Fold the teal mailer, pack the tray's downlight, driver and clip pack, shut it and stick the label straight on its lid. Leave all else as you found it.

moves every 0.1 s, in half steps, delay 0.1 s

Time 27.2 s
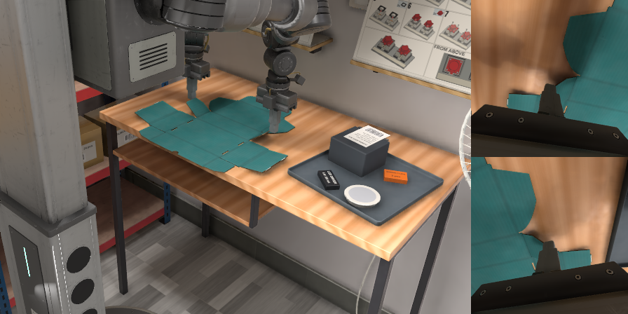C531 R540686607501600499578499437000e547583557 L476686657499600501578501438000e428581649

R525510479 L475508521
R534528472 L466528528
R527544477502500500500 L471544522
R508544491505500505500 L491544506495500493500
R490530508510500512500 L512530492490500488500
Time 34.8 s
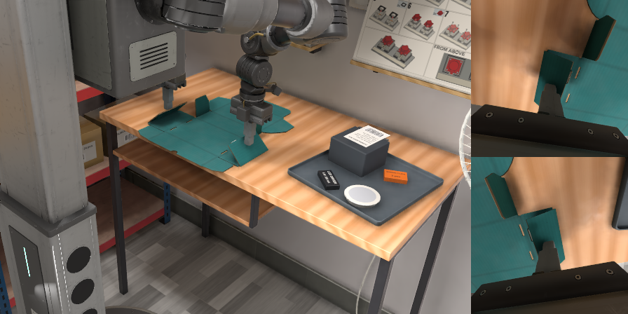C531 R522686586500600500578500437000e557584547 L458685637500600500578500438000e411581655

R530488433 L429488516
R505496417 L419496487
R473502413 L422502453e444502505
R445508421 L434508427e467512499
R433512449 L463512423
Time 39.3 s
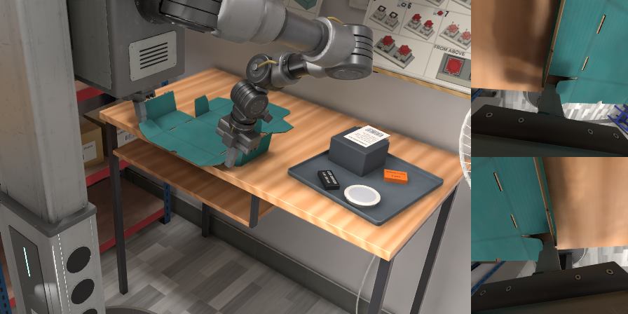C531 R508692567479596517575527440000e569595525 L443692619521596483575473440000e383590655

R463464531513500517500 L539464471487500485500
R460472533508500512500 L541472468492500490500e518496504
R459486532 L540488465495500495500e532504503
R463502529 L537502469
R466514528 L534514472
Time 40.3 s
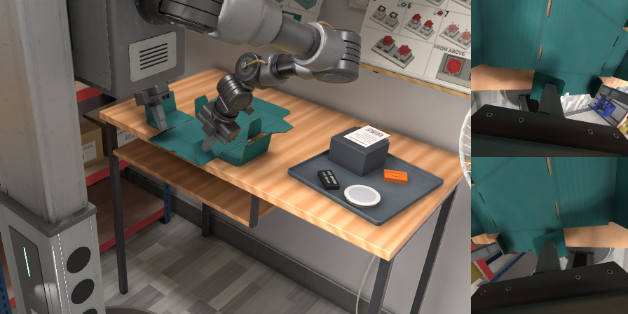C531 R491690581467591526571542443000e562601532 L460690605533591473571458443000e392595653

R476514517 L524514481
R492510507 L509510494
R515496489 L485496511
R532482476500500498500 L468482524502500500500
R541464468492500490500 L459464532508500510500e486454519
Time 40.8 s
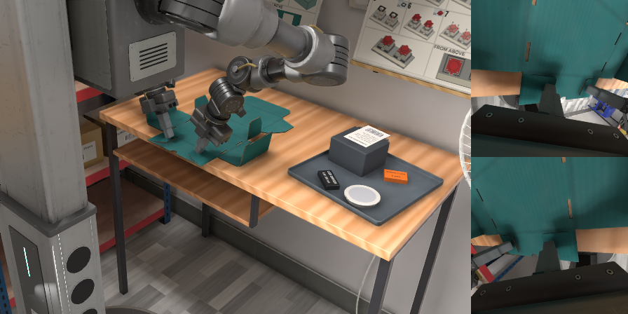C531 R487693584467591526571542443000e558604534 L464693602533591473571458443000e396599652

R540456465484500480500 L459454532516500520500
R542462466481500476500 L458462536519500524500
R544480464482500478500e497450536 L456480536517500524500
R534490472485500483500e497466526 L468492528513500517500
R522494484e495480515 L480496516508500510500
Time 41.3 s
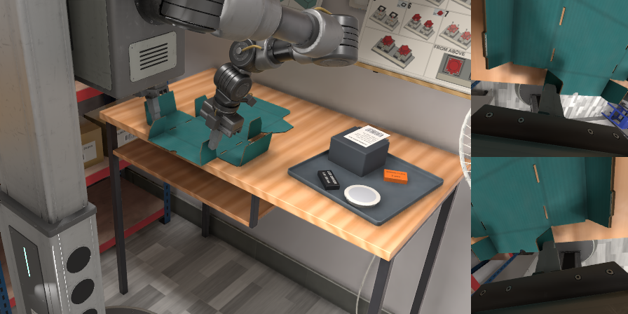C531 R498685575480597516575525439000e562592538 L453685611520597484576475440000e397587656

R510498492495500495500e496494507 L491498506
Re497498504
hold
hold
hold
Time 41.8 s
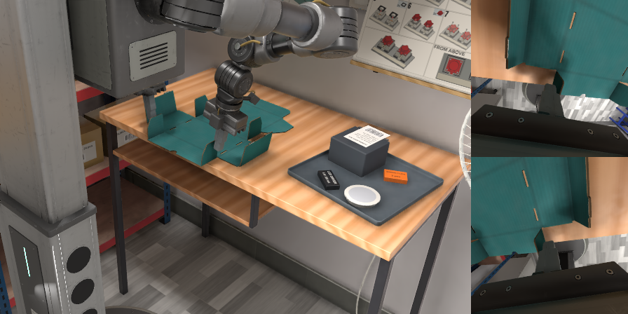C531 R501684573485598512576519438000e561590540 L451684613515598488577480439000e398586656

R520504473 L472504517502500502500
R543508450498500498500 L444508535
R564512436 L428512550502502502500
R569516445498500498500 L433516557502502502500
R573524462 L450524565
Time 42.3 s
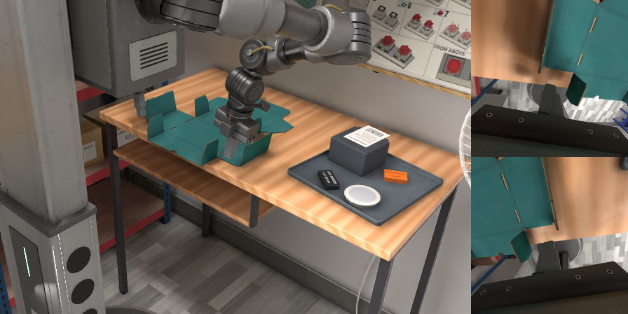C531 R510686564486598511577518438000e567590532 L440686620514598489577482438000e388585657

R572530487498500498500 L474528568502500502500
R559532519e506498489 L508532561504500503500
R542530544498500498500 L535530548e543508501
R530526551498500498500 L544526536502500502500
R519520545496500497500 L541520527502500502500
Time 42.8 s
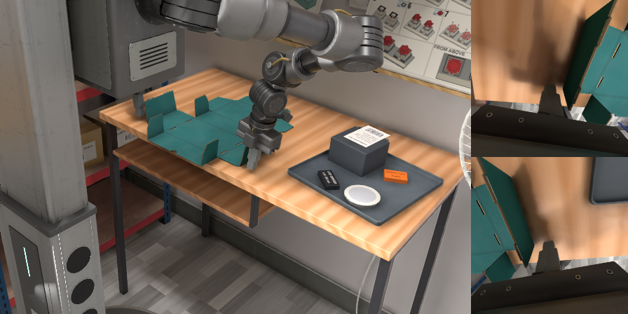C531 R524693566488599510577515438000e571590524 L439693635512599490577485438000e384585656

R494514538 L538514504
R475506532 L536508483
R475502521 L524502481
R483500513 L513500488
R493496505 L505494495
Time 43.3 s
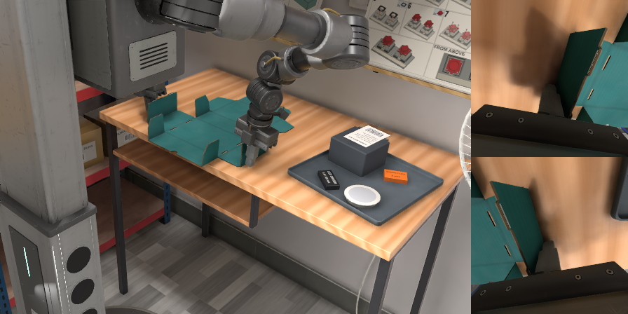C531 R522696573489599508577513438000e566592532 L447696635511599491577486438000e394588656

R493488505 L508486493
R492476509507502508500 L510474492495500493500
R488466510512502513500 L512466490491500486500
R483460513517500518500 L517462485486502481500
R476458517518500520500 L523460480482502478500
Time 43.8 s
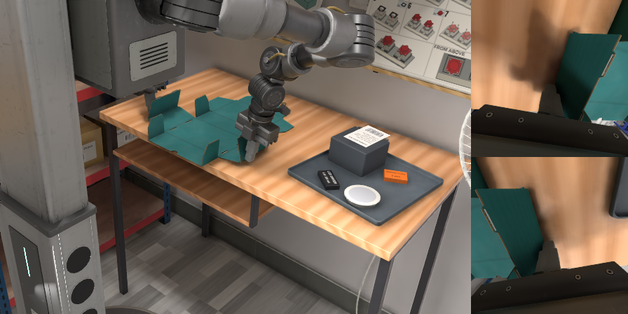C531 R522691574485598512576519438000e568591529 L448691634515598488577481439000e391586656

R473462523518500522500 L527462477482502478500
R473470521518500522500 L527470477482500480500
R491496506 L508496491489500485500
R515520487505500505500 L483522513495500495500
R534514472492500490500 L466516528506502509500
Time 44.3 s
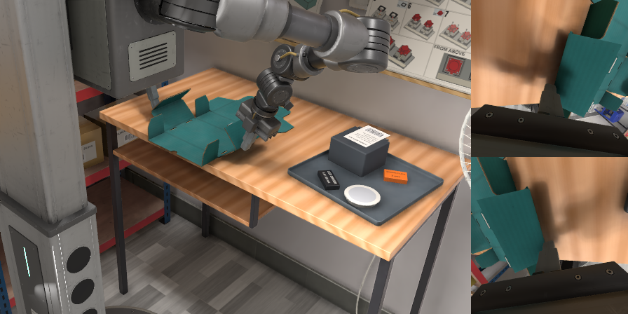C531 R519685576472593523572536441000e573589520 L451685632529593478573464442000e382584657

R542488466484500480500 L458488534516502520500e511470508
R530456476487500483500 L470446524515500517500e503446513
R515436489491504492510e511444515 L488420508506496509500e494440511
R502424502490522500509e507442518 L517414487497478505500e506452509
R497426514485544503528e498446530 L541426472490456508500e529466508
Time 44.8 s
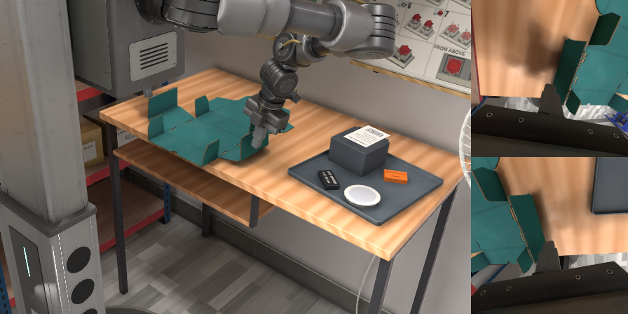C531 R526677571481597515574524437000e575583521 L445675637519597485577476441000e380576658

R494438538479562504500 L564454458488438510500e560488504
R494456558477568503539 L579480447485432511500e582506501
R491476574477572501500 L586498442485428511500e593518495
R490490580478574499538 L588506443483426511500
R492500578478574497500 L583516444483426511500
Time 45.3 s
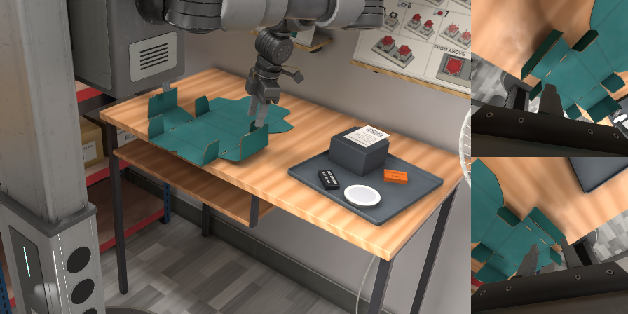C531 R524666584485599507529511405051e571573533 L462667625519597485598479493000e395574659

R494508576478574496528 L579522443483426511500
R498518569481574494500 L574526448485428511500
R501524566481574492525e431514565 L571526452485428511500
R504528558481574492500e428514563 L564526456485428511500
R505528552484570490510e427504558 L558526459485430511500
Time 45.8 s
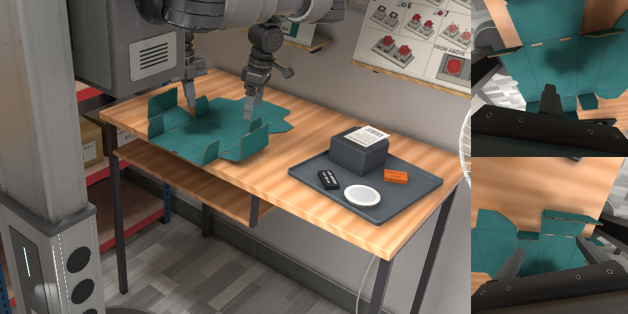C531 R523669602491599496465493407106e555576552 L481673612520597484584492554000e416584653

R506524540489550492500e440504545 L548520465490450508500
R508518532495526495500 L538516473495474503500
R504512521498510498500 L526510481498490500500
R501508513500504498500 L515506489500496500500
L505500497500498500500
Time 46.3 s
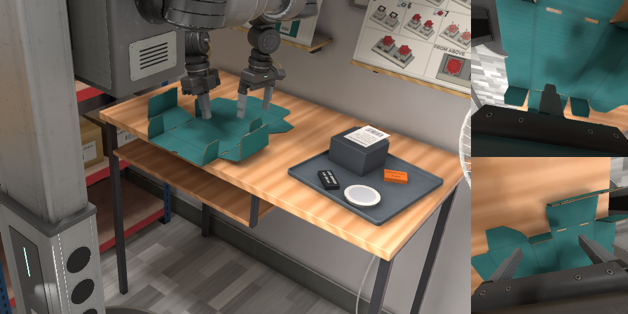C531 R524674610493599491438489423110e541578563 L491678605520597484563500577000e428591646

hold
hold
R502500500 L500500500
hold
hold
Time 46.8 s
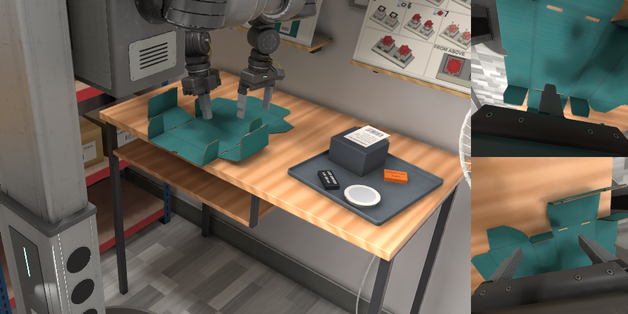C531 R524675611494599492437490423110e540578563 L492678605520597484563500578000e428591646

R500520500 L500534498
R500542500500498500500 L500566498500498500500
R500554500 L501574496e502542480
R500552500 L502560498500498500500e503530484
R498544500500498500500 L500542500
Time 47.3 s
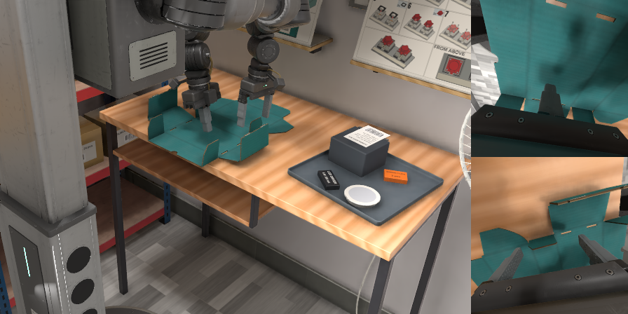C531 R525683611494599492438489422110e537583564 L492689605520597484562500578000e428597643

R498534498 L498532500
R493522492 L500522500
R487512483 L500522500
R488502481 L500524498
R489492485 L500530498
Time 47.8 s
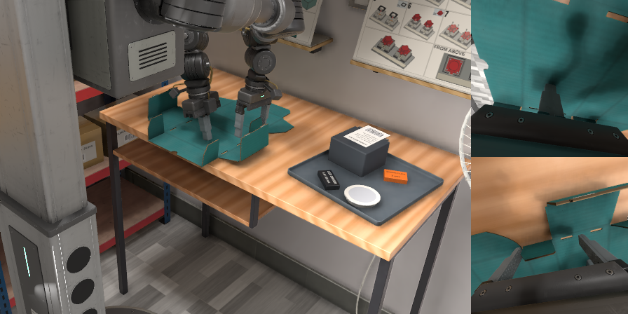C531 R523689609494600492438490422110e534588563 L492695605521597484562500578000e429601641

R487488483 L500532500
R484484480
R481480476
R478478471
R472478466490498510500
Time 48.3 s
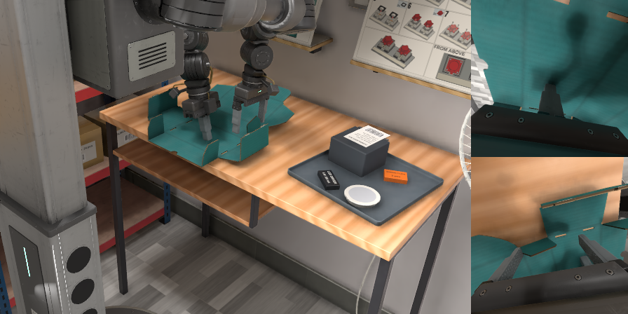C531 R521683606496600495438493422110e541585561 L492695605520597484562500578000e429601641

R473478464485498513500
R469480461481500514500e501480506
R470484459481500514500e500478508
R468492457481500514500e502488502
R468502457483500515500
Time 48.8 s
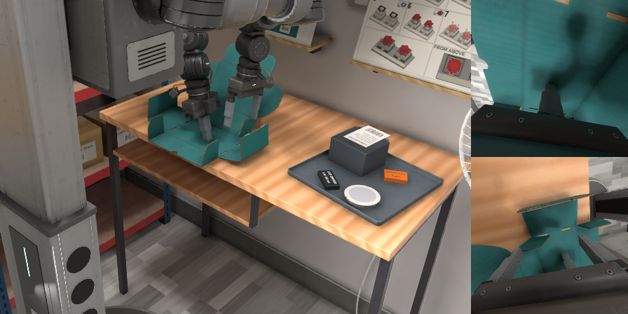C531 R514676598489599487439483423110e544580560 L492695605521597484562500578000e429601641

R468514457483500515500
R472524459483500515500 L498526498500498500500
R481526472 L495494493503498496500
R491522484488498508500 L489462483504496493500
L471448461509494488500
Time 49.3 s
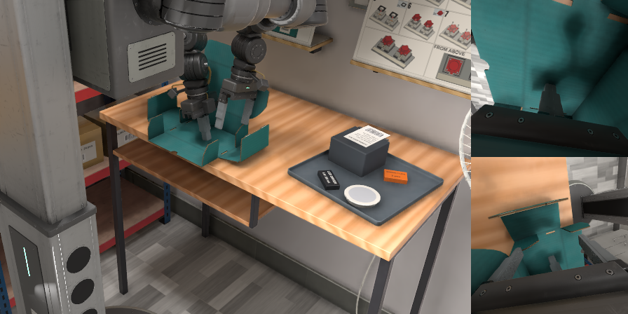C531 R509676592484597481440475424109e546581558 L491694604522597486561497579000e428601641

L451460441516492483500e471504510
L439484422519492479500e475530495
L436500417517492477500e477548481
L439510422517492477500
L444516427517492477500
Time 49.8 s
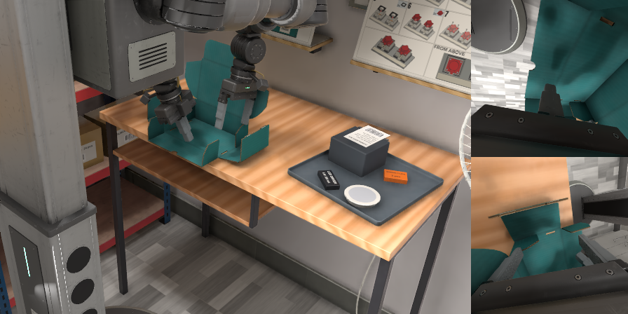C531 R509676592485597481440476424110e546581558 L478687587538592501554477581000e422605642

L464526449514492482500e477552473
L483536474511494488500e509512488
L495540493510496490500e557474493
L499542504508496491500e565472491
L506542511e535490491
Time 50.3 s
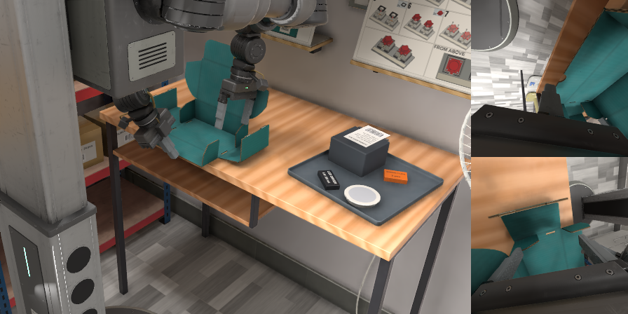C531 R509676592485597481440476424110e546581558 L471695577550586514546461580000e422614636

L511526515e490508500
L513502517498500500500e461514510
L511480517e458508516
L508468510
L512458511
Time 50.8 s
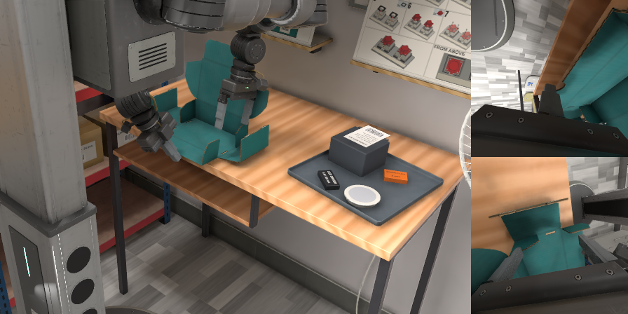C531 R509676592485597481440476424110e546581558 L472697580550585514545460580000e421614636

L518454514
L522450521e463512502
L527450528
L531458535
R495522487488500510482 L535470540
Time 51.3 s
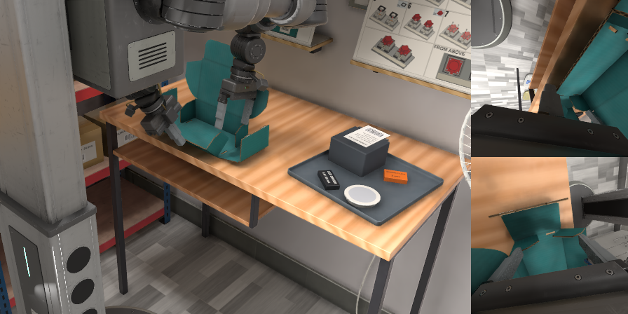C531 R509676592485597481440476424110e546581558 L476686584550585514545461580000e411617637

R498526491492498507500 L536480542
R503530496498496502465 L536488542
R508534502502496498500 L528494532
R504532499503496496466
R501532496505496495500
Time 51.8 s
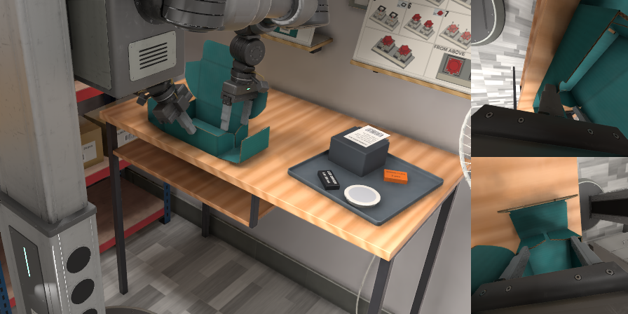C531 R511678594490599488440484422074e547581558 L482682592550585514545460580000e411614640

R499532496508498493500
R499532496510498492500
R499534496512498490500 L505498503
R499532494508498493500 L493490503
L469478500
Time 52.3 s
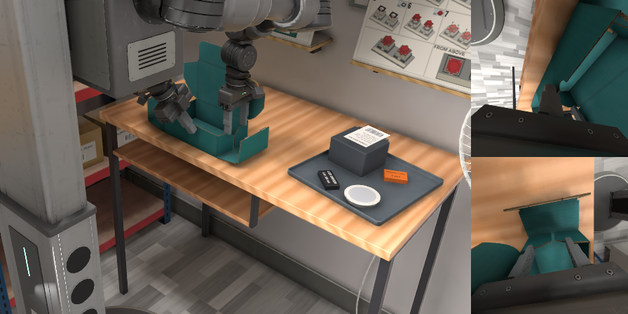C531 R512680595502600502440503420060e548582556 L482682592551585514544460580000e412614640

L452472504e487486516
L448468516500500500510
L453472529502506502508
L455474540507514506521
L456476546514530511500
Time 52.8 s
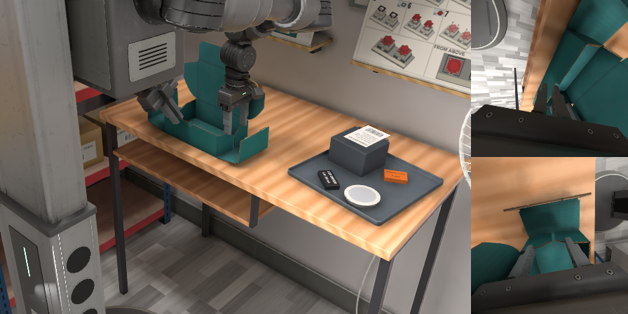C531 R512680595502600502440503420060e549582556 L471675596551585514547460579010e407610644

L457476548521548517530
L463478551527562520500
L468480555527566520535
L476484558527566520500
L483488560525566519523
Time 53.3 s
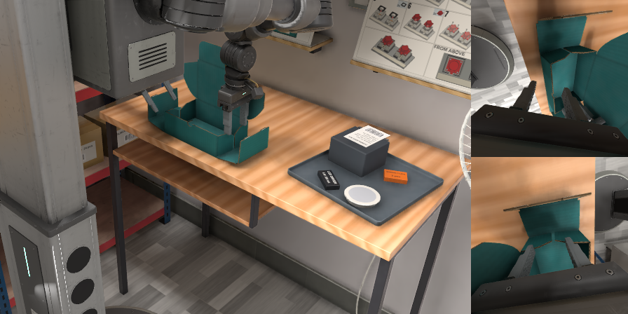C531 R512680595502600502440503420060e549582556 L460668608543590509581457540057e395598652

L492492560523568517500
L499494561521568517521e479460514
L504496558521570517500e491460514
L507498555519570516521
L507500546518566514500
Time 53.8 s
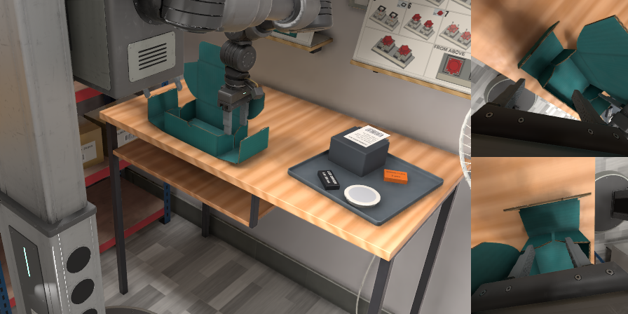C531 R512680595502600502440503420060e549582556 L459666622534594504592468478099e388588656

L506500540514560511500
L504500529511548508500
L504500519505530505500
L502502509502514502500
hold
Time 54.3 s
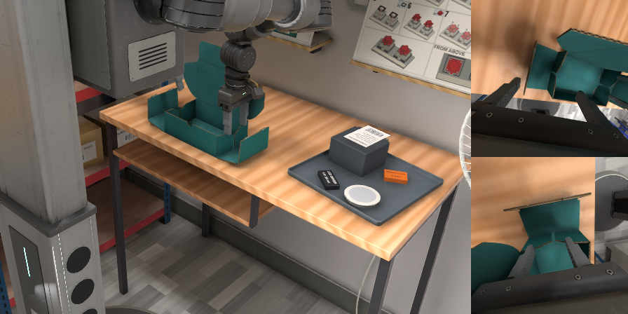C531 R512680595502600502440503420060e549582556 L459666629527596501577478440109e389583657

hold
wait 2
L504502503
L505504503
hold
hold
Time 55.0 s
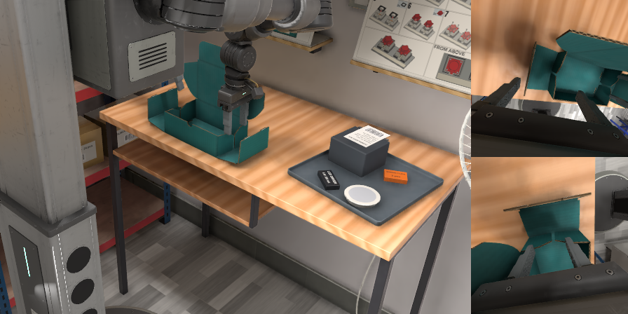C531 R512680595502600502440503420060e549582556 L460666630527596501577479440109e389583657

hold
L505540503
L508580502500502500500
L508602502502504502500
L510598502e510554482
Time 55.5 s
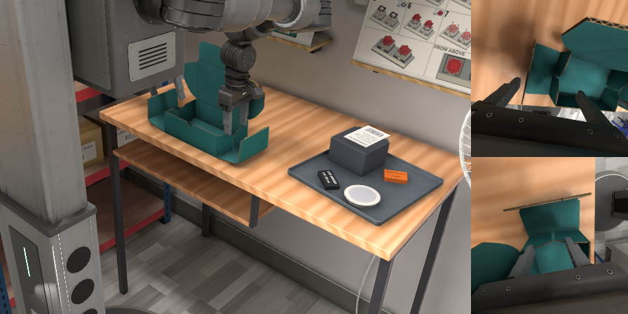C531 R512680595502600502440503420060e549582556 L461676630527596500576479439109e389588656

L510582502500502500500e508544483
L508564500498502498500e503534486
L511532494497502495500
L514506491494502491500
L514478491489500485500
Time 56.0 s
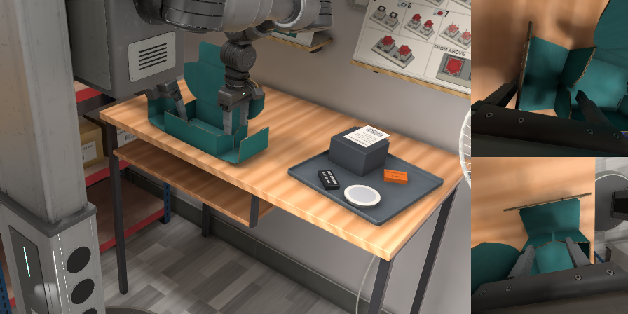C531 R512680595502600502440503420060e549582556 L463692629528596499575477438109e391598652

L509464496487500485500
L511456496487500483500
L515456499490498481500
L520458502494496480500
L526462503498494479500
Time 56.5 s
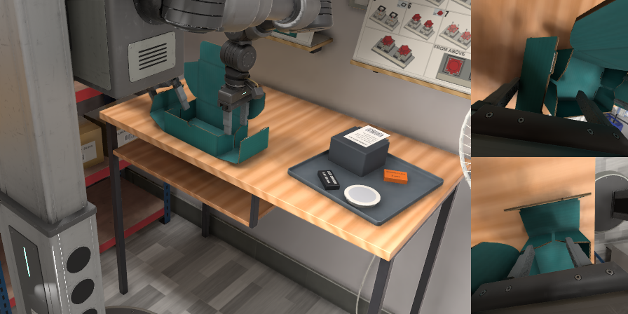C531 R512680595502600502440503420060e549582556 L465682628542590490571461441110e382596653

L534466505501492478500
L538470506503490476493
L540474504503490474500
L542478507504488472482
L543482507502488470500
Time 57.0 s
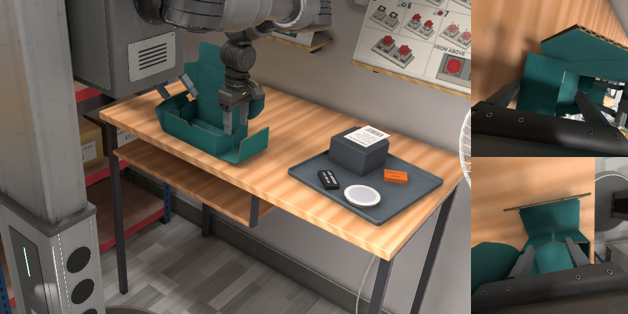C531 R512680595502600502440503420060e549582556 L473674628560580496566448445099e376597651

L542486507502486470493
L531494509501488476500
L516500510499492484481
L504508511
L498512508499500496478
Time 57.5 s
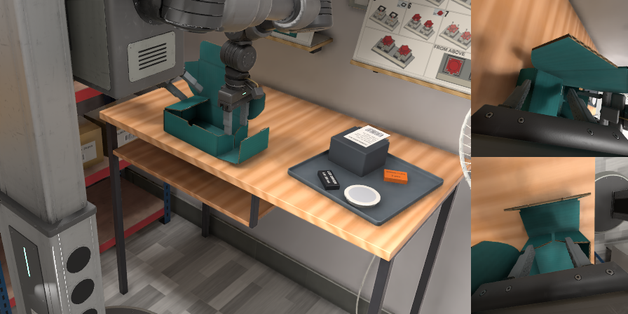C531 R512680595502600502440503420061e549582556 L479672631574567503560437451068e371604647

L496516509502502500500
L499516506503502505492
L502518502510500512500
L506516499514500519500
L507514495519500524500
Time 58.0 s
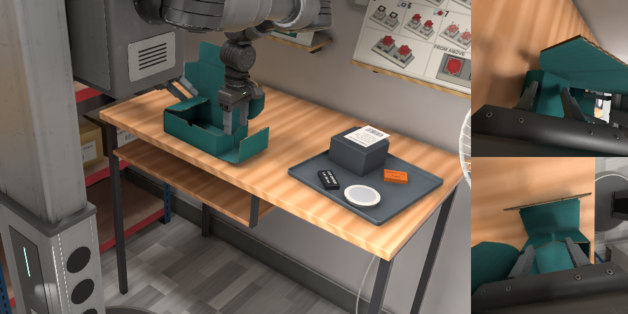C531 R512680595502600502440503420060e549582556 L478675632570571507563443448046e370604647

L509514496522500529500e569490514
L509514496524502532500e583488515
L509516498524502532500
L509520498526502532500
L507522497526500532497
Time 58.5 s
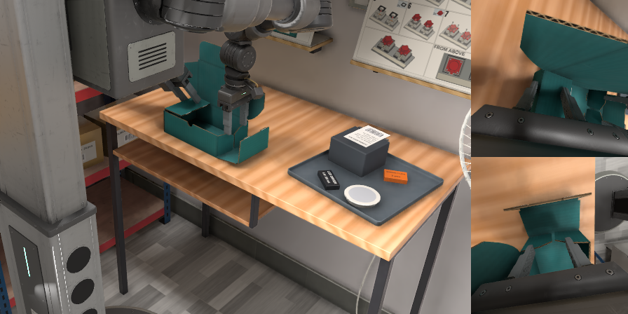C531 R512680595502600502440503420060e549582556 L478678631551583523574472439046e387602650

L506528499524500532500
L506534501523502527495
L506538501515502517500
L504538501505502507496
L502536500500500502500
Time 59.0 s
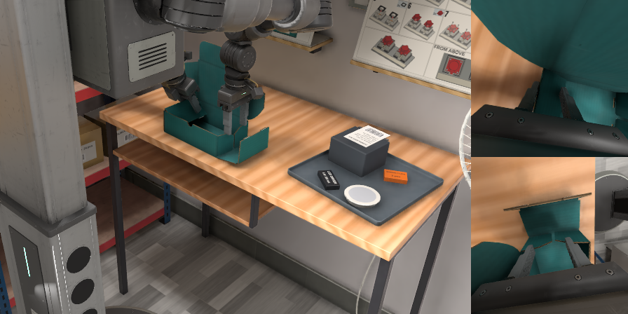C531 R512680595502600502440503420060e549582556 L478684632532586539577500436039e410605646

L502534500498500500496
L502530500
L504526499
L504518499
L502514500498500502490
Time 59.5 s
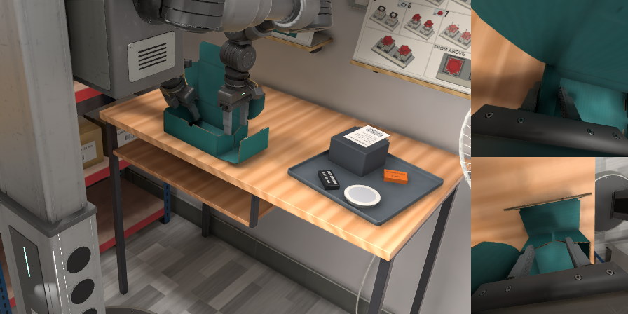C531 R512680595502600502440503420060e549582556 L478690632532586539577500436036e408607645

L500508502500500502490
L500506502500500500490
L497504505500500500490
L497502505500500502490
L494500507500500502490
